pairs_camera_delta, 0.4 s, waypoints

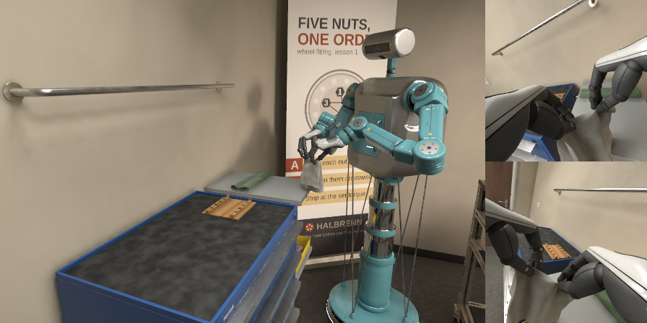R 290 -22 1409, -7 97 -22, -95 -14 -28, 0, tips 15 45 123, 21 54 126, 4 53 125. L 309 -5 1342, -28 77 57, 95 13 28, 0, tips 17 -41 123, 21 -55 125, 4 -54 125. Base. Camera 1439, -1 -97 -24

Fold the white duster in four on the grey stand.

R: position x=+1 y=+0 z=+0 thumb thumb_x=+1 thumb_y=+9 thumb_z=-3 index index_x=+0 index_y=-8 index_z=-3 middle middle_x=+0 middle_y=-2 middle_z=-1 | L: position x=+0 y=+0 z=+0 thumb thumb_x=+0 thumb_y=-9 thumb_z=-3 index index_x=-1 index_y=+9 index_z=-3 middle middle_x=+0 middle_y=+4 middle_z=-2 | base forward=-10 left=+30 turn_left=-4.5
